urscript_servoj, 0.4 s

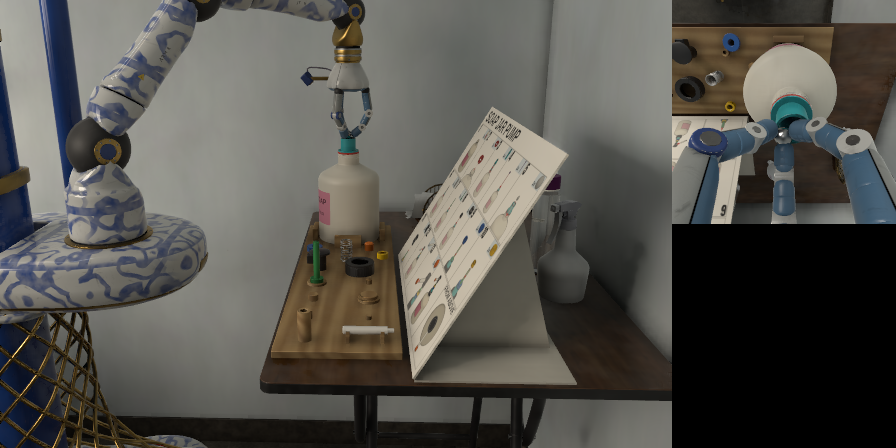R joints -39 32 -10 70 6 78 -31, 508 286 263, 0 0 -100, 51 86 0, 12, tips 0 -15 146, 12 7 145, -12 7 146. Torso joints 468. Base. Camera 545 -1135 476, -5 96 -29, 100 4 -1
servoj([-0.6789, 0.5575, -0.1820, 1.2260, 0.1012, 1.3682, -0.5340])
rq_move(233)
set_thumb([0.000, -0.015, 0.146])
set_index([0.012, 0.007, 0.145])
set_middle([-0.012, 0.007, 0.146])
set_torso([0.468])
set_base([0.000, 0.000, 0.0000])

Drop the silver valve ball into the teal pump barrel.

servoj([-0.6835, 0.5665, -0.1775, 1.2183, 0.1046, 1.3619, -0.5265])
rq_move(255)
set_thumb([0.000, -0.013, 0.145])
set_index([0.009, 0.005, 0.144])
set_middle([-0.009, 0.006, 0.144])
